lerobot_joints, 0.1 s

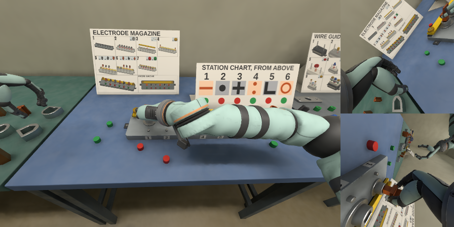R joints 103 50 -65 115 52 -59 15, 612 48 79, 83 7 -55, -1 99 11, 13, tips 13 22 104, 13 57 105, 5 38 53. L joints 112 105 -68 111 120 -80 47, 563 342 137, 0 0 -100, -98 21 0, 35, tips 13 -15 105, 17 -63 106, 4 -63 105. Torso joints 73. Base. Head -3 18. Camera 293 -3 342, 76 -5 -65, -5 -100 2
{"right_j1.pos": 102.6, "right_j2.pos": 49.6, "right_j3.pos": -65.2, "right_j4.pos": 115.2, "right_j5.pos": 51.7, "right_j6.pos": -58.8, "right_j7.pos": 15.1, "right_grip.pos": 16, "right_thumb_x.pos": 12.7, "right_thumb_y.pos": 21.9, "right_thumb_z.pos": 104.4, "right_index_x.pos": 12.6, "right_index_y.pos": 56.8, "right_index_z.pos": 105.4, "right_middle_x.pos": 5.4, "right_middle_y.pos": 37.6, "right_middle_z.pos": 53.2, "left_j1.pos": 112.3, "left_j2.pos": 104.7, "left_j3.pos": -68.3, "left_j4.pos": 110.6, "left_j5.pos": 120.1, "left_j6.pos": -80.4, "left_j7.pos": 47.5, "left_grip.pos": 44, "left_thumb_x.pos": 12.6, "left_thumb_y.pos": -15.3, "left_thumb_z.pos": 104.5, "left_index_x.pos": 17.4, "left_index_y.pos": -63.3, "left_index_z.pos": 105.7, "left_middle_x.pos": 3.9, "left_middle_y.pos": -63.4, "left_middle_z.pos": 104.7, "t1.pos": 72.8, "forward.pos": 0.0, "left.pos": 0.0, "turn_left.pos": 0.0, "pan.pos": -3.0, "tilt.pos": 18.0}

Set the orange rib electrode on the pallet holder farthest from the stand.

{"right_j1.pos": 103.0, "right_j2.pos": 50.0, "right_j3.pos": -65.4, "right_j4.pos": 115.4, "right_j5.pos": 53.0, "right_j6.pos": -59.0, "right_j7.pos": 14.8, "right_grip.pos": 0, "right_thumb_x.pos": 13.9, "right_thumb_y.pos": 38.5, "right_thumb_z.pos": 99.5, "right_index_x.pos": 15.1, "right_index_y.pos": 39.9, "right_index_z.pos": 100.4, "right_middle_x.pos": 5.4, "right_middle_y.pos": 37.7, "right_middle_z.pos": 53.1, "left_j1.pos": 112.3, "left_j2.pos": 104.7, "left_j3.pos": -68.3, "left_j4.pos": 110.6, "left_j5.pos": 120.1, "left_j6.pos": -80.4, "left_j7.pos": 47.5, "left_grip.pos": 44, "left_thumb_x.pos": 12.5, "left_thumb_y.pos": -14.6, "left_thumb_z.pos": 104.9, "left_index_x.pos": 17.3, "left_index_y.pos": -63.2, "left_index_z.pos": 105.7, "left_middle_x.pos": 3.9, "left_middle_y.pos": -63.9, "left_middle_z.pos": 104.6, "t1.pos": 72.9, "forward.pos": 0.0, "left.pos": 0.1, "turn_left.pos": 0.0, "pan.pos": -3.0, "tilt.pos": 18.0}
